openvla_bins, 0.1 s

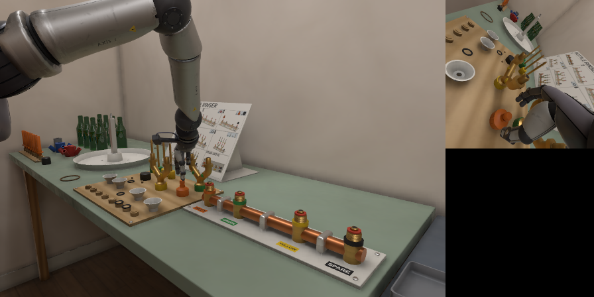R -123 75 891, 1 98 20, -25 -19 95, 51, tips 12 7 104, 20 71 105, 5 71 105, -8 34 55. Base. Camera 318, -1 -98 -20

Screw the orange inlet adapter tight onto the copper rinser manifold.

129 130 128 128 127 126 162 128 128 128 128 128 128 128 128 128 128 128 128 128 128 128
